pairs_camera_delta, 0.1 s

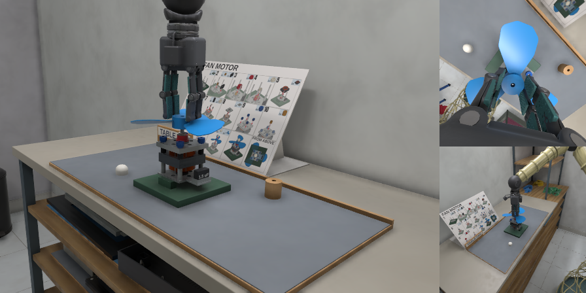R -78 -76 828, -3 97 26, 92 13 -38, 40. Camera 326, 3 -97 -26

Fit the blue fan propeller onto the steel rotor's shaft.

position x=-1 y=+11 z=+3 rotation rx=+0.1 ry=+0.0 rz=+0.0 grip=-5
